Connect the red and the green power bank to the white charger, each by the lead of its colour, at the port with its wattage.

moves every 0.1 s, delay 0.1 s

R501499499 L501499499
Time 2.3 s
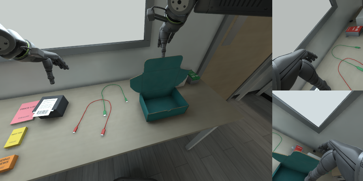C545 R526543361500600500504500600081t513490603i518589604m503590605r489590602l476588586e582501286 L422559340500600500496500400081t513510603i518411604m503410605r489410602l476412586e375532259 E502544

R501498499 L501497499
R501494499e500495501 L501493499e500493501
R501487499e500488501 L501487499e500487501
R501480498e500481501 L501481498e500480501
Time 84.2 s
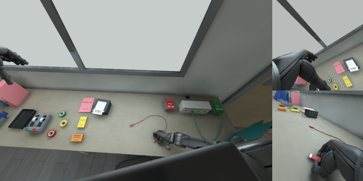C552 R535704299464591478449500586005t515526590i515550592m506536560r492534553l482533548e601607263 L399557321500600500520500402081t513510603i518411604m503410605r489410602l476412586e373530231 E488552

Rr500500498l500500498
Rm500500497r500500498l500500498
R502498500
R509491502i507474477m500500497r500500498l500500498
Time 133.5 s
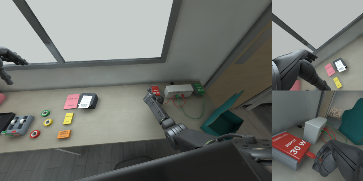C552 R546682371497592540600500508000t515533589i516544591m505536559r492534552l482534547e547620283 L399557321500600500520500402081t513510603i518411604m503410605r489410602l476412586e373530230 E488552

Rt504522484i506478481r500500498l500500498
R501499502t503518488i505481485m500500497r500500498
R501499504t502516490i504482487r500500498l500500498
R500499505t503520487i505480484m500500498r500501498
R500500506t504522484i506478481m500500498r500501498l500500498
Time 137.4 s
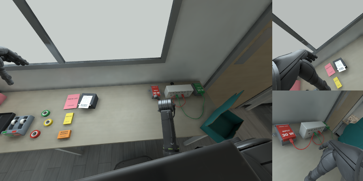C552 R550658338482597514586509550060t513490604i513590604m505536562r492534555l482533550e540626245 L399558321500600500520500402081t513510603i518411604m503410605r489410602l476412586e373530231 E488552

R525496454493478501500e522494461
R527499456494478502500e539492461
R529501458495478502500e563486460
R531503459495479502500e583476460
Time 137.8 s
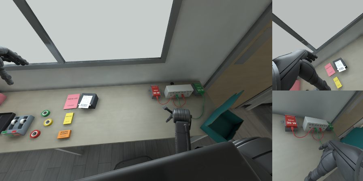C552 R559656321478598500570515570061t513489603i513589604m505536562r492534555l482533550e547624230 L399558321500600500520500402081t513510603i518411604m503410605r489410602l476412586e373530231 E488552

R533505459495479502500e578469462
R534506461496478502500e562465465
R536507463497478502500
R537508465497478502500
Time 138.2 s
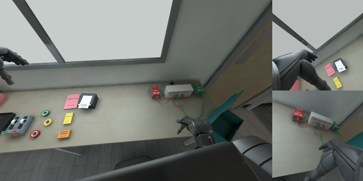C552 R569657306478597489548521585061t513489603i513589604m505536562r492534555l482533550e573614216 L399557321500600500520500402081t513510603i518411604m503410605r489410602l476412586e372530231 E488552

R539508468498478502500
R540508470498478502500
R542508473499478502500e530464489
R544508476500479502500e518475492
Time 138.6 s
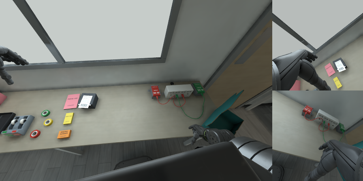C552 R583660294481596480522524595061t513489603i513589604m505536562r492534555l482533550e590599207 L399557321500600500520500402081t513510603i518411604m503410605r489410602l476412586e373530231 E488552

R545506480502479501500e510486496
R546505483502478500500e507494501
R546503488503478500500e505502506
R546502492504478501500e504508512
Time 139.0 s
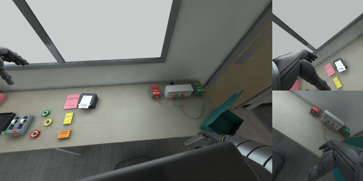C552 R599663286485596476495523597061t513489603i513589604m505536562r492534555l482533550e595592205 L399557321500600500520500402081t513510603i518411604m503410605r489410602l476412586e373530231 E488552

R546501498505478501500e511506518
R546499504506478500500
R546497512507479499500
R546496519509480498500
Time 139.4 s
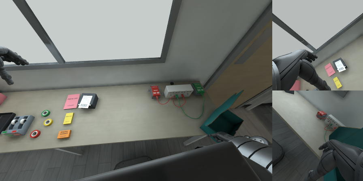C552 R616663285490597478468518593061t513489603i513589604m505536562r492534555l482533550e598594211 L399557321500600500520500402081t513510603i518411604m503410605r489410602l476412586e373530231 E488552

R544495528510480498500
R540496535511481497500
R532499539511485497500e521498545
R524501538510490497500e516497540
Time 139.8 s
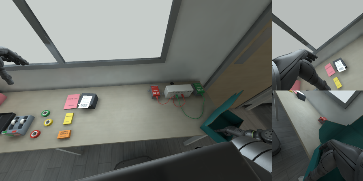C552 R633662294496599489446507584061t513489603i513589604m505536562r492534555l482533550e607595226 L399557321500600500520500402081t513510603i518411604m503410605r489410602l476412586e372530231 E488552

R515503531508495497500e510499531
R509503522505498498500
R504502512
hold
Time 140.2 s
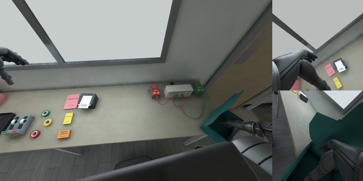C552 R639663306499600499439501579061t513489603i513589604m505536562r492534555l482533550e611594238 L398558321500600500520500402081t513510603i518411604m503410605r489410602l476412586e372530231 E488552

hold
R499499499501500500500
hold
hold
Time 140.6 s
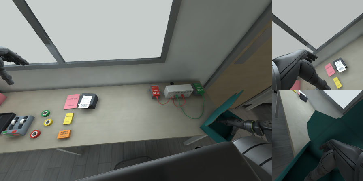C552 R640663308499600499439500579061t513489603i513589604m505536562r492534555l482533550e611595239 L399558321500600500520500402081t513510603i518411604m503410605r489410602l476412586e372530231 E488552

hold
hold
hold
R499500499
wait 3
R499509498
R499519498
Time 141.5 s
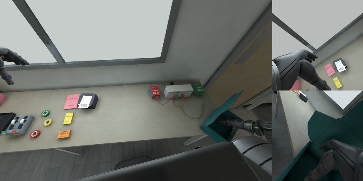C552 R640663308499600500439500579061t513489603i513589604m505536562r492534555l482533550e611595239 L399558321500600500520500402081t513510603i518411604m503410605r489410602l476412586e372530231 E488552

R498530498
R497535498500501500500
R493534497500502499500
R488528497500504499500
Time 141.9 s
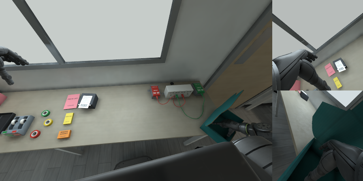C552 R639673307499600500439499579061t513489603i513589604m505536562r492534555l482533550e609599243 L399558321500600500520500402081t513510603i518411604m503410605r489410602l476412586e372530231 E488552

R482517496500505499500
R480507495500506499500
R479501494500505499500
R480499495500505500500
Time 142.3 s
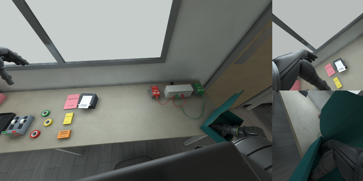C552 R634681306500600500443500582061t513489603i513589604m505536562r492534555l482533550e605603241 L399558321500600500520500402081t513510603i518411604m503410605r489410602l476412586e372530231 E488552

R480499496501505500500
R479500496501505500500
R476500496500505500500
R472500495500506501500
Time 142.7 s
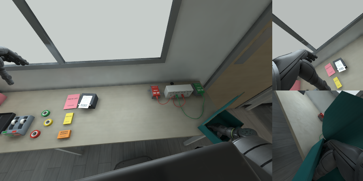C552 R626681305501600500449500586061t513489603i513589604m505536562r492534555l482533550e602604233 L399558321500600500520500402081t513510603i518411604m503410605r489410602l476412586e372530231 E488552

R468499495500507501500
R464499495501507500500e489500476
R461499496501506500500
R459500497501506500500
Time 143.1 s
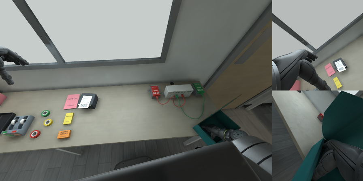C552 R615680303501600499456501590061t513489603i513589604m505536562r492534555l482533550e598604225 L399558321500600500520500402081t513510603i518411604m503410605r489410602l476412586e372530231 E488552

R459500498500506501500
R459500499500505501500
R459500501500505501500
R460500502500504500500
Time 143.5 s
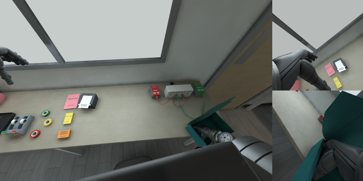C552 R600680303500600500463501593061t513489603i513589604m505536562r492534555l482533550e593605218 L399557321500600500520500402081t513510603i518411604m503410605r489410602l476412586e373530231 E488552

R460500503500504500500
R460499504500504500500
R459499505501504500500e466516495
R459500505500504500500e470513497
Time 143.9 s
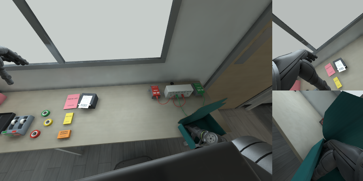C552 R586680304501600499468501595061t513489603i513589604m505536562r492534555l482533550e584609215 L399557321500600500520500402081t513510603i518411604m503410605r489410602l476412586e373530231 E488552

R460500507500504501500e479509500
R461500508500504501500e487506502
R461500509500504500500e490507504
R461500511500504500500e490508506
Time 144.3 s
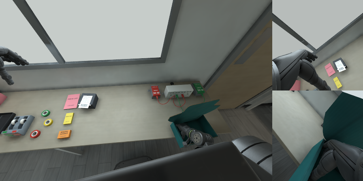C552 R571681307500600499473501596061t513489603i513589604m505536562r492534555l482533550e576613215 L399558321500600500520500402081t513510603i518411604m503410605r489410602l476412586e373530231 E488552

R462500512500504500500e490509509
R462499514501503501500e490510513
R463499517501503501500e492511516
R465499519500503500500e493511520
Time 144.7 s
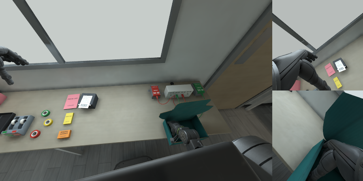C552 R557681311500600500478501598061t513489603i513589604m505536562r492534555l482533550e572616218 L399558321500600500520500402081t513510603i518411604m503410605r489410602l476412586e373530231 E488552

R468500520500503500500e496511523
R471500519500502500500e498509524
R474500518500502500500e500508523
R479500515e501507521
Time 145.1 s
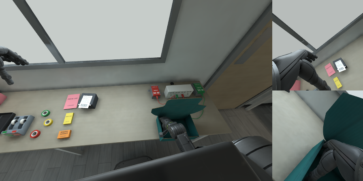C552 R545681318501600500482500598060t513489603i513589604m505536562r492534555l482533550e570620226 L399558321500600500520500402081t513510603i518411604m503410605r489410602l476412586e373530231 E488552

R484499512500501501500e501505517
R489499508e501503512
R494499504e500501507
R498500501e500501503
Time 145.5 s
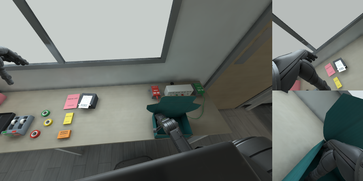C552 R538681323500600499483501599060t513489603i513589604m505536562r492534555l482533550e570622232 L399558321500600500520500402081t513510603i518411604m503410605r489410602l476412586e373530231 E488552

Re500501501
hold
hold
hold
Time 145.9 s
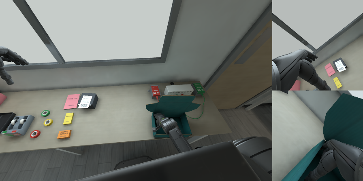C552 R537681324500600499483501599060t513489603i513589604m505536562r492534555l482533550e570623233 L399557321500600500520500402081t513510603i518411604m503410605r489410602l476412586e373530231 E488552

hold
hold
R502500499
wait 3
R508499494501501500500
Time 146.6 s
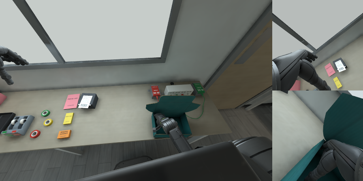C552 R537681324500600500483500599060t513489603i513589604m505536562r492534555l482533550e570622233 L399557321500600500520500402081t513510603i518411604m503410605r489410602l476412586e373530231 E488552

R516499489
R528499486501502500500
R537500487
R543500491500501500500
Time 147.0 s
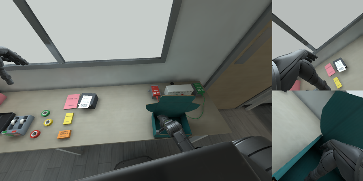C552 R544680320500600501485499599060t513489603i513589604m505536562r492534555l482533550e573621230 L399557321500600500520500402081t513510603i518411604m503410605r489410602l476412586e373530231 E488552

R544500496
R539500501500501500500
R532499506
R523499509
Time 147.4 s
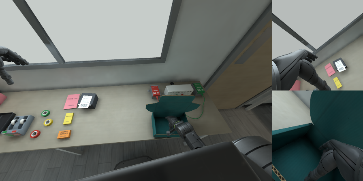C552 R558680319500600501486499599060t513489603i513589604m505536562r492534555l482533550e584615228 L399557321500600500520500402081t513510603i518411604m503410605r489410602l476412586e373530231 E488552

R516500512
R509500515
R503500517500501500500
R500499520
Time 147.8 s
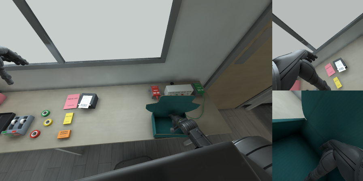C552 R564680324500600501486499599060t513489603i513588604m505536562r492534555l482533550e588614232 L399557321500600500520500402081t513510603i518411604m503410605r489410602l476412586e373530231 E488552

R499499523500501500500
R499499527500501500500
R499499529
R499499528500501500500
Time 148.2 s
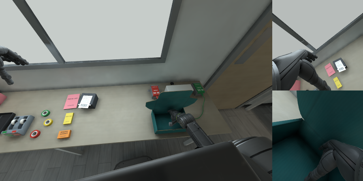C552 R563680333500600500487500599060t513489603i513588604m505536562r492534555l482533550e587616240 L399557321500600500520500402081t513510603i518411604m503410605r489410602l476412586e373530231 E488552

R499499526
R499499522500501500500
R499499518
R499499514501501500500
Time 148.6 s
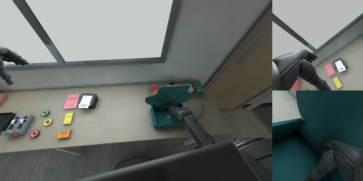C552 R563680342500600500488500599060t513489603i513588604m505536562r492534555l482533550e586618248 L399557321500600500520500402081t513510603i518411604m503410605r489410602l476412586e373530231 E488552

R499499510
R500500505
hold
R501500500500500500500i501502499
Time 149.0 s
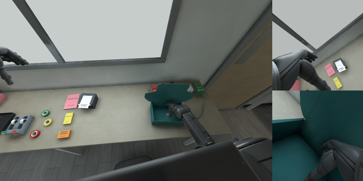C552 R563680346500600501489499599060t513489603i513588604m505536562r492534555l482533550e584619252 L399557321500600500520500402081t513510603i518411604m503410605r489410602l476412586e373530231 E488552

hold
R500499499
R500499499
Ri500502500
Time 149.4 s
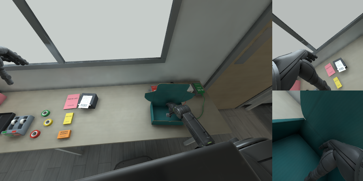C552 R562680346500600500489500599061t513489603i513589604m505536562r492534555l482533550e584619252 L399557321500600500520500402081t513510603i518411604m503410605r489410602l476412586e373530231 E488552

hold
Ri499501500
hold
hold
R501497495
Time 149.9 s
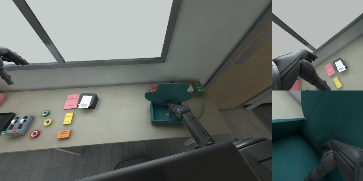C552 R562680346500600500489500599061t513489603i513590604m505536562r492534555l482533550e584619252 L399557321500600500520500402081t513510603i518411604m503410605r489410602l476412586e373530231 E488552

R501493490
R502486488i500499500
R502478488500501500500
R502467492
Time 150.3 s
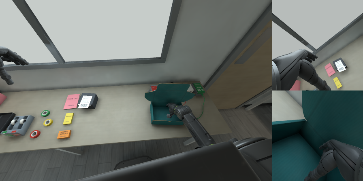C552 R563678343500600501489500599061t513489603i513590604m505536562r492534555l482533550e586619249 L399557321500600500520500402081t513510603i518411604m503410605r489410602l476412586e373530231 E488552

R502459493500502500500
R507454489500502500500
R514452482500503500500
R521455473499503500500
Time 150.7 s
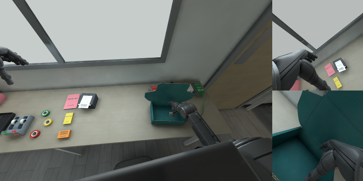C552 R564664340500600501491499600061t513489603i513589603m505536562r492534555l482533550e589616246 L399557321500600500520500402081t513510603i518411604m503410605r489410602l476412586e373530231 E488552

R525459466499503500500
R526466462499503500500
R526472461500504500500
R523478464500504500500
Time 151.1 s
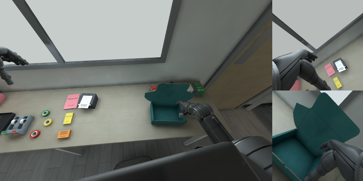C552 R572649329500600500495500600061t513489603i513589603m505536562r492534555l482533550e597609235 L399557321500600500520500402081t513510603i518411604m503410605r489410602l476412586e373530231 E488552

R519483468500504500500
R514489474499503500500
R509493481499502500500
R505497489
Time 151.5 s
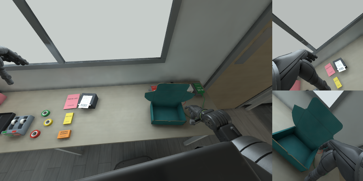C552 R578642318500600500500500600061t513489603i513589603m505536562r492534555l482533550e599602222 L399557321500600500520500402081t513510603i518411604m503410605r489410602l476412586e373530231 E488552

hold
hold
hold
hold
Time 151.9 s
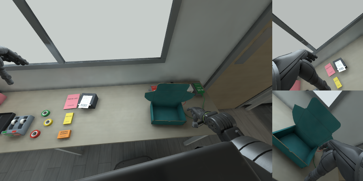C552 R580642315500600500500500600061t513489603i513589603m505536562r492534555l482533550e599600220 L399557321500600500520500402081t513510603i518411604m503410605r489410602l476412586e373530231 E488552

hold
hold
hold
hold
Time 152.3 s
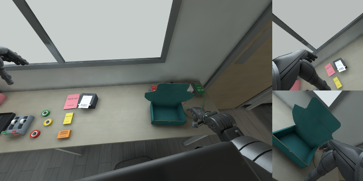C552 R580642315500600500500500600061t513489603i513589603m505536562r492534555l482533550e599600220 L399557321500600500520500402081t513510603i518411604m503410605r489410602l476412586e373530231 E488552

hold
hold
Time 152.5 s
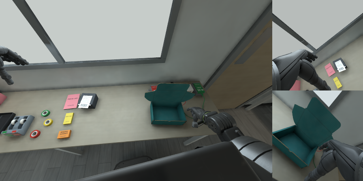C552 R580642315500600500500500600061t513489603i513589603m505536562r492534555l482533550e599600220 L399557321500600500520500402081t513510603i518411604m503410605r489410602l476412586e373530231 E488552

hold
hold
hold
hold
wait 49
done
